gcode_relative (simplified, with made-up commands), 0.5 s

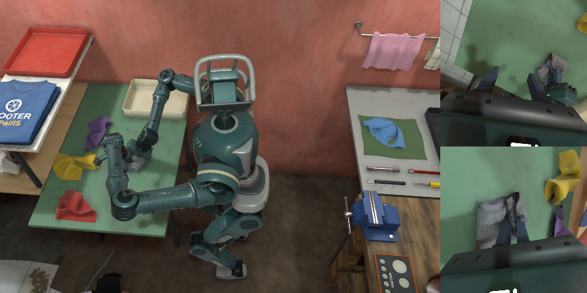R 483 -88 841, 57 0 -82, 82 1 57, 12. L 442 77 973, 0 0 -100, 35 -94 0, 61. Base. Camera -42 918 2274, 6 -61 -79, -100 -8 -1

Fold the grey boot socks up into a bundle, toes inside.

T1 G91 G1 X-2.9 Y-0.5 Z1.8 A0.2 B5.4 C0.0 S19.7
